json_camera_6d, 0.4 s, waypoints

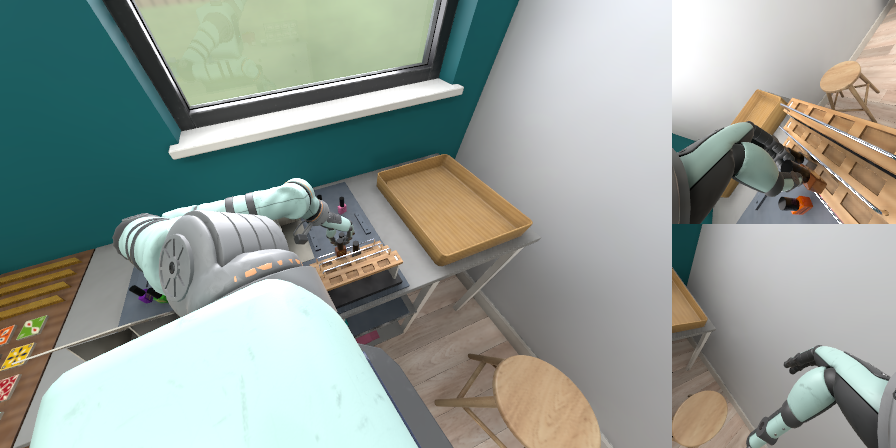R 514 69 58, 6 64 76, 86 -41 29, 81, tips 13 -10 103, 18 89 104, 3 90 105. L 13 50 632, 4 63 77, -99 15 -7, 12, tips 13 -25 105, 17 -50 106, 4 -49 105. Base. Head 60 48. Camera 675, -5 -65 -76
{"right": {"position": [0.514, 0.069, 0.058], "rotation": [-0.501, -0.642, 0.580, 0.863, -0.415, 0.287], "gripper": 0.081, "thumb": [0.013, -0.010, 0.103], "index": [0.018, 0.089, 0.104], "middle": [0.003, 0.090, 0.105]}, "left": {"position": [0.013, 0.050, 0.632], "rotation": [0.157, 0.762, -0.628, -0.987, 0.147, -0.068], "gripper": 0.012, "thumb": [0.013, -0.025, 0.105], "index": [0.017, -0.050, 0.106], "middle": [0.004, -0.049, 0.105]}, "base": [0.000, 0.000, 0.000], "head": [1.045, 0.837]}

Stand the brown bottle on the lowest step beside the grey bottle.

{"right": {"position": [0.514, 0.069, 0.058], "rotation": [-0.501, -0.642, 0.580, 0.863, -0.414, 0.288], "gripper": 0.081, "thumb": [0.013, -0.010, 0.103], "index": [0.018, 0.089, 0.104], "middle": [0.003, 0.090, 0.105]}, "left": {"position": [0.015, 0.063, 0.646], "rotation": [0.152, 0.759, -0.633, -0.988, 0.143, -0.066], "gripper": 0.000, "thumb": [0.014, -0.039, 0.101], "index": [0.017, -0.040, 0.102], "middle": [0.004, -0.045, 0.103]}, "base": [0.000, 0.000, 0.000], "head": [1.043, 0.836]}
